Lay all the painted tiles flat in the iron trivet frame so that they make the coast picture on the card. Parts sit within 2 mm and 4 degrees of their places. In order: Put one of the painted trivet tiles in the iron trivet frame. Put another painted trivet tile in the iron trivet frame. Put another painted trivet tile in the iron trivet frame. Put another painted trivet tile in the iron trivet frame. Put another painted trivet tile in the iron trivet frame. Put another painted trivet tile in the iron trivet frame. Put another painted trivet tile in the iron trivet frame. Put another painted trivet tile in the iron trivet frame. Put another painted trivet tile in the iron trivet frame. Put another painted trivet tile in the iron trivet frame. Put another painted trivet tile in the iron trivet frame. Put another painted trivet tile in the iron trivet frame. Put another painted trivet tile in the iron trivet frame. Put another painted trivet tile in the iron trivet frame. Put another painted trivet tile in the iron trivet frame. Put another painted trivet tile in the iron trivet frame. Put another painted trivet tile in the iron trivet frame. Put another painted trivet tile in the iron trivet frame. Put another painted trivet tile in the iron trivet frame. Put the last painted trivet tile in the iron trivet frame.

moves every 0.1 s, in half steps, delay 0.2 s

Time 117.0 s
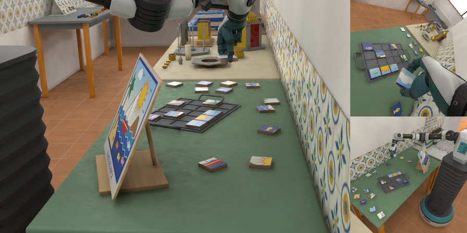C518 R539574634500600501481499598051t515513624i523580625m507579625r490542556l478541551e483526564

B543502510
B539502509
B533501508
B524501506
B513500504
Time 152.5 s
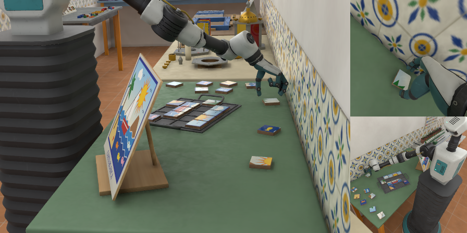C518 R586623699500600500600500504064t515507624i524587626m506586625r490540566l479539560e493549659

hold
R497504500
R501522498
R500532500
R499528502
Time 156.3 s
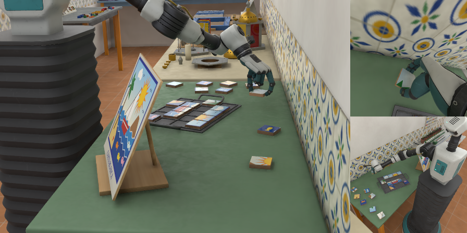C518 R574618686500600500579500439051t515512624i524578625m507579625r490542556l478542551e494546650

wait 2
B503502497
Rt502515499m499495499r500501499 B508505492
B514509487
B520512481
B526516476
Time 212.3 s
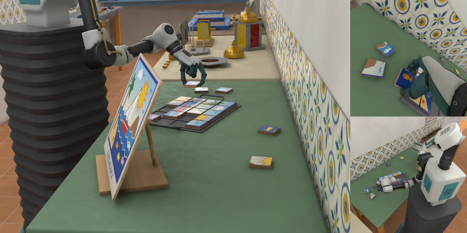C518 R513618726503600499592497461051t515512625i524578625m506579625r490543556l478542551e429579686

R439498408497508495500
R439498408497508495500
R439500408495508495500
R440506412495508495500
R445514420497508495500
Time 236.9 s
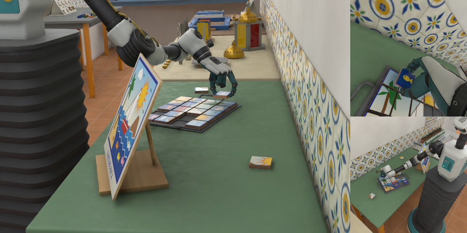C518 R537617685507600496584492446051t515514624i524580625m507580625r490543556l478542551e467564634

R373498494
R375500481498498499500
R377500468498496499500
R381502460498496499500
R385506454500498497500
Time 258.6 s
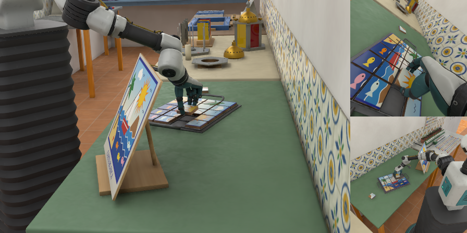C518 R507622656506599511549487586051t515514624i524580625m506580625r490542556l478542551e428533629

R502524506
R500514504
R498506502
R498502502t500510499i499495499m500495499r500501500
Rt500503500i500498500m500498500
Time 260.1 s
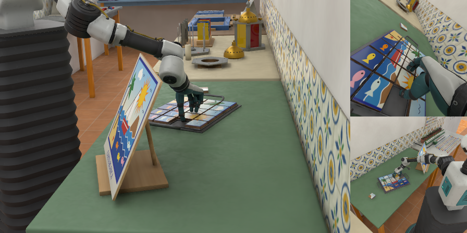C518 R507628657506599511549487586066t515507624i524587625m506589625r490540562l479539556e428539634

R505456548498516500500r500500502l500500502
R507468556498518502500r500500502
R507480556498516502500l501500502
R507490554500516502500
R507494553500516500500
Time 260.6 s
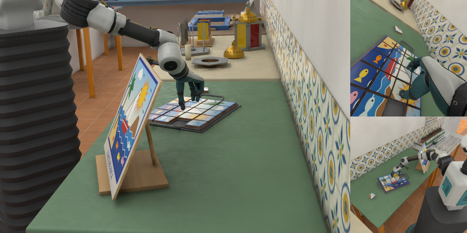C518 R509619665506599509557489582065t515507624i524587625m506587625r490540565l478539559e427530628

R507496553500518500500
R509496553498518500500
R509496559498518500500
R508496563498520502500
R510496571498522502500
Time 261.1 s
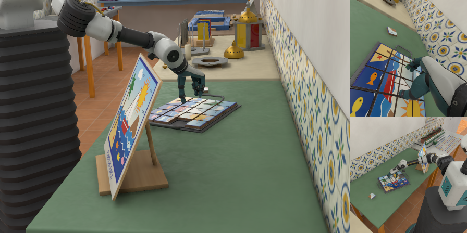C518 R511618677506600507568490573065t515507624i524587625m506587625r490540566l479539560e423540631

R513496577498526502500
R515498587498528502500
R516498595496530502500
R518498603496534502500
R520496607496536502500
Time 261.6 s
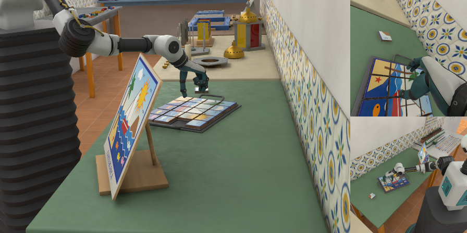C518 R514618695505600505582493557065t515507624i524587625m506587625r490540566l479539560e420558646

R521498615498538504500
R523498622498540504500
R523498626498542504500
R522500628498542504500
R519508619498538504500
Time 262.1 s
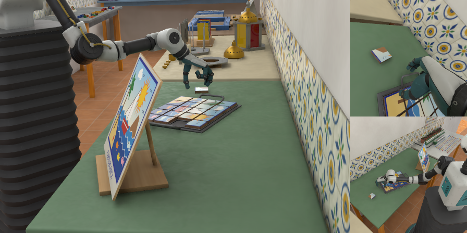C518 R519618723503600502596497529065t515507624i524587625m506587625r490540566l479539560e421572682

R516516601498532502500
R510520565498522502500
R504518534498512500500
R499512510
hold
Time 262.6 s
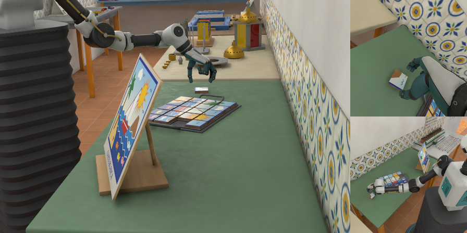C518 R523621750499600500600501499065t515507624i524587625m506587625r490540566l479539560e427564715

hold
hold
hold
R498514500
R498532500502500500500
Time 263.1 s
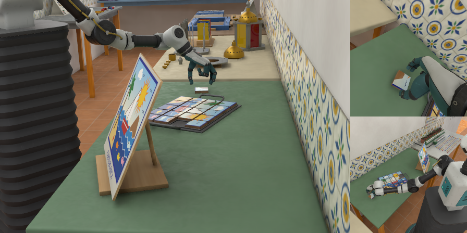C518 R523623751500600500600500497065t515507624i524587625m506587625r490540566l479539560e427562717

R496536498
R496524498t500505500i500494500m500495500
R498510500
Rt500505500i500494500m500495500
Rt500505500i500495500m500495500
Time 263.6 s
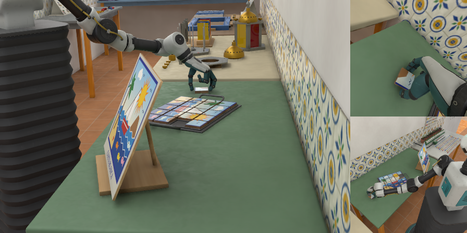C518 R523630751499600500600501497059t515509624i524583625m506584625r490540566l479539560e428561718

Ri500499500
R496496500t500502500i500499500m500500501
Rt500508500i499497500m500498500r500500498l500500498
Rt501513499i499494500m500495499r500500497
R498494500i499493500r500500497l501500497
R498478500t501513498i500492499m500493498r500500497
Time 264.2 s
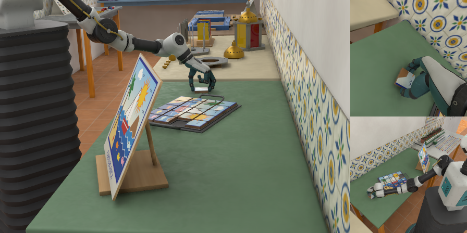C518 R523630751500600500600500497052t515513625i524580625m506581626r490540565l479539559e428561718

R498460496500498498500t501513498r500500497l501500497
R493446482500490498500r500500497
R486446459500480498500r500500497l500500498
R482454435500468496500r500501497l500500498
R479470415500460496500
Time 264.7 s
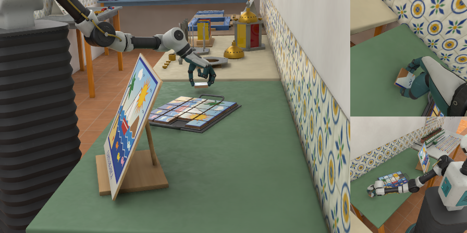C518 R523623749500600500600500501051t515513624i524579625m507580625r490540560l479539555e426564715

R474484400500456494500m499494499r500501498l500501498
R474492394500454494500
R472496396502456496500
R474496398502458496500r499501499l500501499
R474496398502462496500
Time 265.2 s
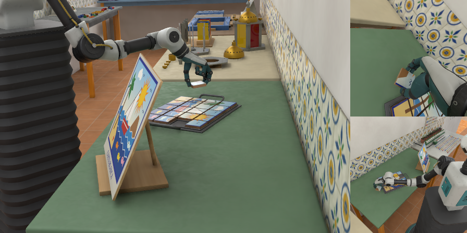C518 R518618726505600501593495536051t515513624i524579625m506580625r490541557l479540552e420572687

R476496400504464496500
R476496402504468498500m500494499r500502499l500501499
R478496405502472498500
R479496411502474498500
R481496417502478498500
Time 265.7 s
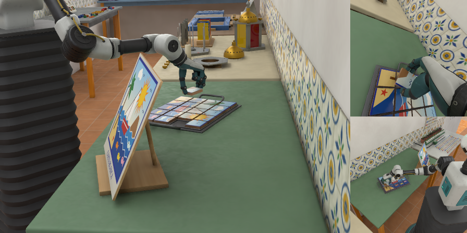C518 R512618701507600506577491563051t515513624i524579625m506580625r490543556l478542551e419562651

R482496425502482500500
R482496431502484500500
R484496439502486500500
R485498443502488500500
R487496447500490500500
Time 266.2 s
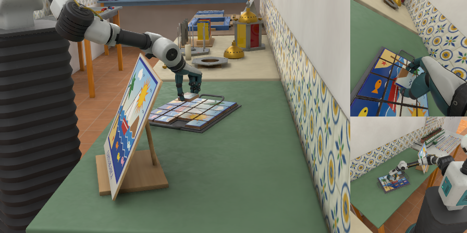C518 R508618681507599509564489576051t515513624i524579625m506580625r490543556l478542551e422541631

R487496451500490500500
R485496451500490500500
R485496447502490500500
R483496441502492500500
R482496433502490500500
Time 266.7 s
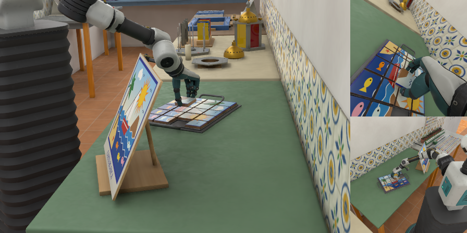C518 R505618667507599510557488581051t515513624i524579625m506580625r490543556l478542551e427527626

R477500418500490500500
R475508408500490500500
R478516425500492500500
R485518455
R491510483
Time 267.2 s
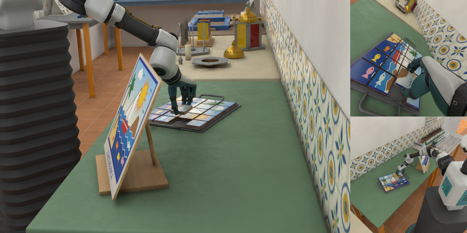C518 R501620647507599511550487586051t515513624i524579625m506580625r490543556l478542551e428522625

R496502498
hold
hold
R498494502500500500500
hold
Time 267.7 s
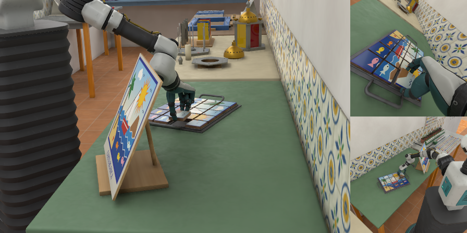C518 R500623643506599511549487586051t515513624i524579625m506580625r490543556l478542551e427527626

hold
R500508504502500502500
R502520506502502502500
R500522508502502502500
R498512504
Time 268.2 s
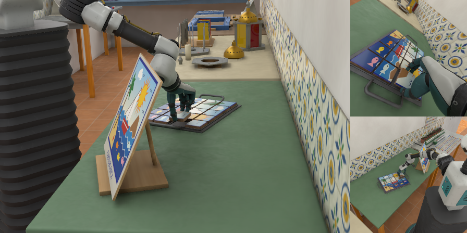C518 R500624643505599512549487586051t515513624i524579625m506580625r490543556l478542551e427528627

R498506502
Rt500511499i499495499m500495499
Rt500504500i500498500m500498500
R498496502t500499500i500501500m500501500
Rt500497500i500503500m500503500
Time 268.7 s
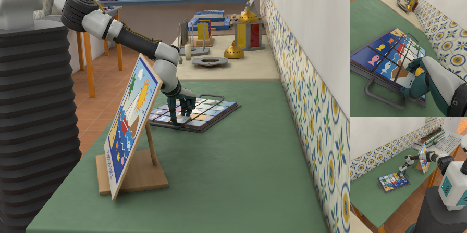C518 R500627643505599513550487586051t516513624i524580625m506580625r490543556l478542551e427534630

Rt500495500i500505500m500505500
Rt499495500i500506500m500507500r500498504l500498504
Rt499497500i500504500m500507500r500499503l500499503
Rm500506501r500498506l501498506
R498492504t500495500i500505500m500506500r500499504l501500503
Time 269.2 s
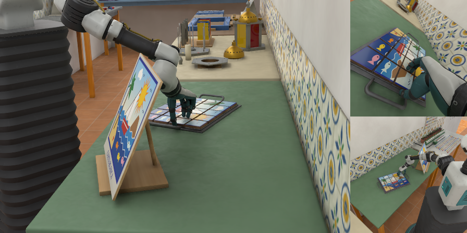C518 R500628643505599513550487586063t515507624i524586625m506585625r490542558l478541553e427534630

R500478504t500491500i500510500m500508500r500500504l500500503
R506460502498500500500m500507500r500500502l500500502
R522440505496500502500t500495500r500500502
R536428506494500504500m500501500r500500502
R546422507492500504500r500500502l500500501
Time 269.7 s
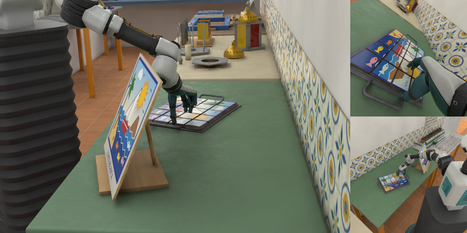C518 R502623643505599512550487586082t515498624i524596625m507596625r490541564l478540558e427531628

R548420507492500504500
R548420507492500504500r500499501
R548424507492500504500l501499501
R548432507492500502500
R546446507492500502500
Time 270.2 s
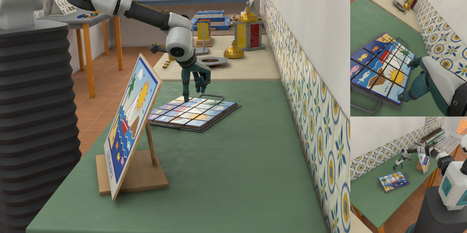C518 R513605644502600505550495586084t515497624i524596625m507596625r490540566l478540559e433519628

R534468506
R520484507498500502500
R506494504498500502500
hold
hold
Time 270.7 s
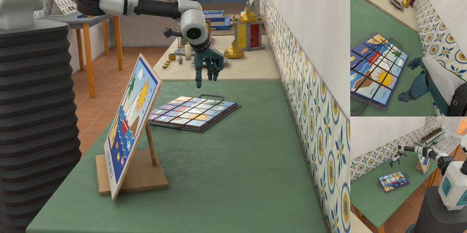C518 R523596645500600501550499587084t515497624i524596625m507596625r490540566l479539560e437524633

hold
hold
hold
R494494504
hold
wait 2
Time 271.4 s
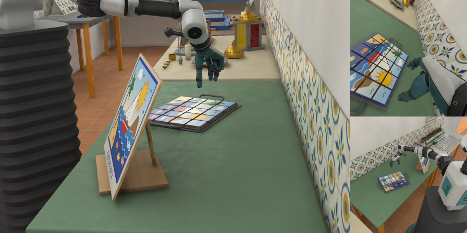C518 R523596645499600500550500587084t515497624i524596625m507596625r490540566l479539560e438524633

hold
hold
hold
hold
hold
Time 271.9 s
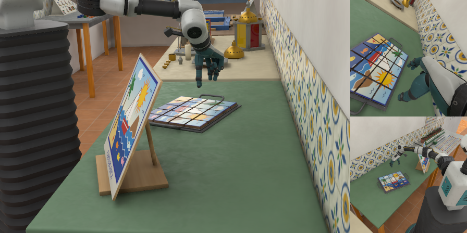C518 R523596645500600500550500587084t515497624i524596625m507596625r490540566l479539560e437524633

hold
hold
hold
